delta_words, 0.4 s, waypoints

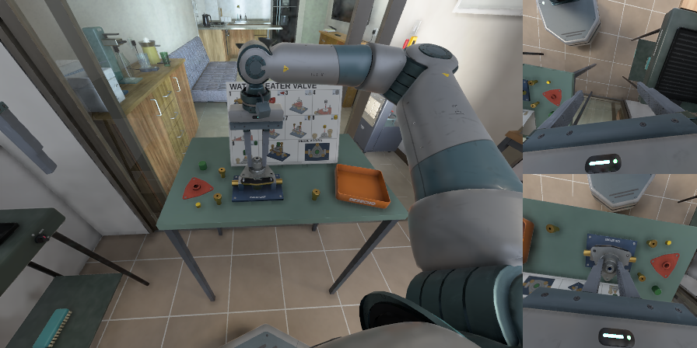R -12 350 436, 0 100 0, -100 0 -5, 31. L -475 232 249, 0 100 0, -93 0 -38, 128. Camera 468, 0 68 74, 100 0 0

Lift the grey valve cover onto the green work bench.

R right 10 up 50 tipaway 0 close 10 L right 0 tipaway 0
